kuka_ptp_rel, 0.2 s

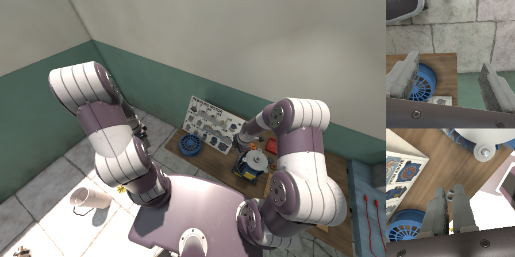R joints -9 17 39 101 0 22 -110, 394 -135 221, 1 0 -100, -88 -48 -1, 12. L joints 42 6 25 122 1 26 -71, 269 379 297, 0 0 -100, 47 88 0, 80. Torso joints 849. Base. Camera 11 21 914, 55 16 -82, 27 -96 0

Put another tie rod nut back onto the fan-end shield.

R: PTP_REL {A1 4.01, A2 -4.32, A3 -0.40, A4 3.78, A5 -0.54, A6 1.04, A7 -22.71}
R: GRIP(0.0)
L: PTP_REL {A1 -0.03, A2 0.04, A3 -0.01, A4 -0.04, A5 -0.02, A6 0.02, A7 0.05}
